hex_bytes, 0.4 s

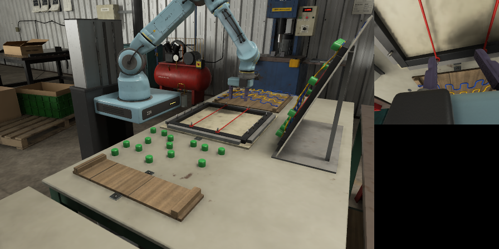R 255 298 1107, 0 100 0, -85 0 53, 60. Base. Camera 375, 0 36 93, 100 0 0

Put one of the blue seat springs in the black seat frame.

3698768048008008002C6800800800
